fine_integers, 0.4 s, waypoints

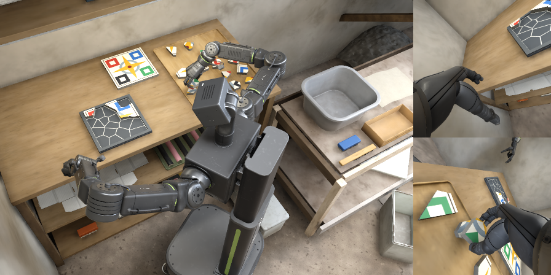R 413 -430 67, 24 -9 -97, 30 95 -1, 46, tips 13 9 104, 21 68 105, 5 67 105, -9 35 47, -18 34 43. L 519 268 111, 0 -1 -100, -98 18 0, 79, tips 13 7 104, 20 -85 106, 5 -85 105, -8 -34 55, -18 -33 50. Base. Camera -241 790 1492, 25 -54 -80, -87 -48 6
41303,-43005,6713,4402,28521,-722,4593,1288,921,10448,2051,6829,10494,482,6719,10521,-866,3471,4745,-1797,3398,4336,51866,26839,11056,20114,-24069,73,7908,1302,688,10437,1971,-8470,10562,549,-8491,10538,-822,-3392,5549,-1755,-3330,4999,0,0,0

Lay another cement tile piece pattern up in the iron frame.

48687,-26543,6827,10702,26863,-1450,3134,1290,2480,10253,1977,6067,10409,476,5830,10323,-839,3441,4791,-1760,3401,4335,51878,26875,11036,20111,-24068,81,7894,1287,738,10428,1959,-8379,10562,546,-8471,10545,-823,-3390,5585,-1824,-3339,4929,0,5,0
